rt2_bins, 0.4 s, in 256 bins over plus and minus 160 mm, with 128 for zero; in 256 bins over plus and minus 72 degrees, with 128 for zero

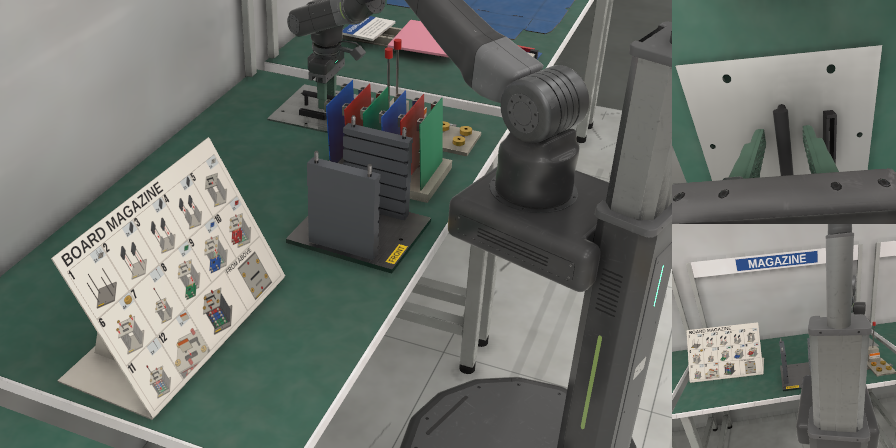R 750 -191 830, 0 0 -100, -28 96 0, 40. Base. Camera -678 1440 1906, 54 -63 -55, -76 -65 0

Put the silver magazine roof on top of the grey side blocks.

0 127 128 128 128 128 129 254 128 128 128
